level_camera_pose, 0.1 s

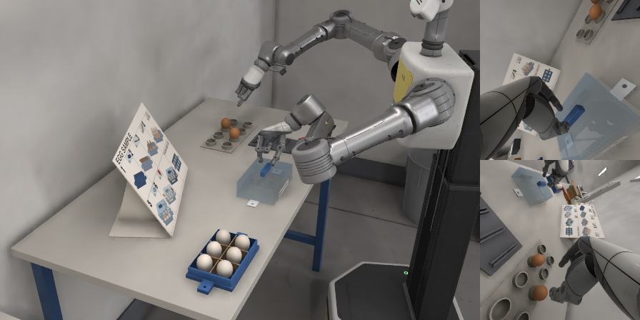R 19 783 1926, -42 90 14, -39 -3 -92, 30, tips 13 19 134, 16 83 135, 7 47 80, -11 43 71. L 100 829 1502, -20 91 -37, 91 3 -42, 13, tips 15 -30 134, 16 -71 135, 7 -47 81, -11 -43 71. Base. Camera 936, 0 48 88, 100 -1 0
R505696732458590514461497408030t500500500i500500500m500500500r500500500 L525707626480591463591503458013t500500500i500500500m500500500r500500500 B500500500

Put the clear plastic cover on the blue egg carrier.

R505696732458589514461497408030 L525708626480591463591503459013i499499500m500500499r500500499
